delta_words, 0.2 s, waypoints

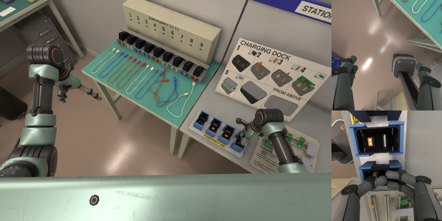R 384 784 265, 0 100 0, 54 0 84, 0, tips 0 -8 130, 12 7 131, -12 7 131. L -367 596 382, 0 100 0, 100 0 1, 126, tips 0 75 145, 12 -74 147, -12 -74 147. Base. Camera 1645, 0 88 47, 100 0 0

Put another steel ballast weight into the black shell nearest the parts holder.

R down 2 tipaway 0 open 1t500502498i500497499m500498499 L near 1 tipaway 0 B500500500
